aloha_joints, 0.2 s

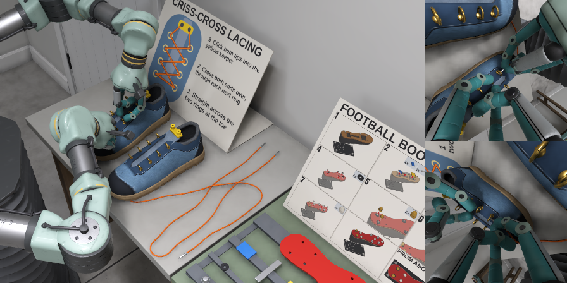R joints 82 28 -80 124 -138 73 47, 456 63 81, 32 63 -71, -73 -32 -60, 7, tips 0 24 111, 5 1 145, -5 1 145. L joints 105 22 -98 78 -96 116 -126, 493 86 114, -31 -11 -94, -75 -58 32, 21, tips 0 -28 102, 12 -7 147, -12 -7 147. Torso joints 202. Base. Camera 460 -954 1000, 18 69 -70, 97 -26 0
[1.827, 0.381, -1.716, 1.366, -1.682, 2.032, -2.203, 0.15, 0.000, -0.028, 0.102, 0.012, -0.007, 0.147, -0.012, -0.007, 0.147, 1.433, 0.483, -1.388, 2.171, -2.409, 1.282, 0.826, 0.05, 0.000, 0.024, 0.111, 0.005, 0.001, 0.145, -0.005, 0.001, 0.145, 0.202, 0.000, 0.000, 0.000]

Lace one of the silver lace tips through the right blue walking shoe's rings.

[1.827, 0.381, -1.716, 1.366, -1.682, 2.032, -2.203, 0.15, 0.000, -0.028, 0.101, 0.013, -0.007, 0.147, -0.012, -0.007, 0.147, 1.416, 0.485, -1.387, 2.186, -2.475, 1.270, 0.851, 0.11, 0.000, 0.024, 0.112, -0.012, -0.002, 0.134, 0.012, -0.002, 0.134, 0.202, 0.000, 0.000, 0.000]
